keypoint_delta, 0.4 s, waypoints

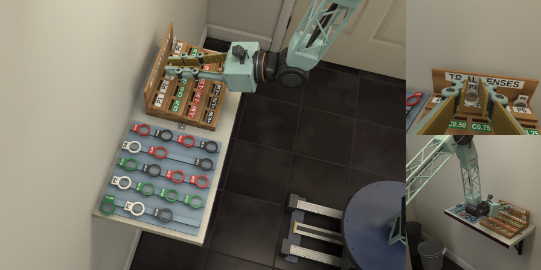R -18 1032 799, -93 31 21, 23 3 97, 23. Base. Camera 1146, 5 87 49, 100 -6 0

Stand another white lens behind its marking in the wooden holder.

R490535527493461518490458498 B500500500
